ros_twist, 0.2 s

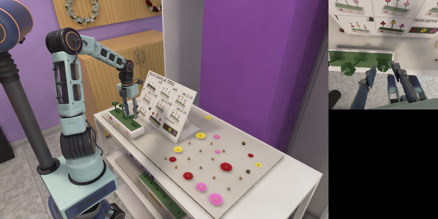R 396 220 148, 0 0 -100, 26 -96 0, 52. Base. Camera -136 -698 819, 55 65 -53, 75 -66 -4

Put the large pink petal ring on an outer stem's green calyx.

twist: {linear: {x: -0.001, y: 0.000, z: 0.090}, angular: {x: 0.00, y: 0.00, z: 0.00}}
gripper: {position: 0.052}
cmd_vel: {linear: {x: 0.000, y: 0.000}, angular: {z: 0.00}}
